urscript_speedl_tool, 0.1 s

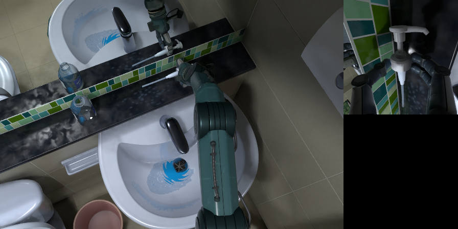R 82 1045 570, -18 84 52, 36 55 -76, 30, tips 0 -22 122, 10 22 123, -10 22 123. Camera 1947, 4 93 36, 100 -5 0

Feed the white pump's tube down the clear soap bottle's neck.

speedl(in_tool([-0.042, -0.037, -0.128, 0.20, 0.28, -0.33]), a=5)
rq_move(220)
set_thumb([0.000, 0.000, 0.000])
set_index([0.000, 0.000, 0.000])
set_middle([0.000, 0.000, 0.000])
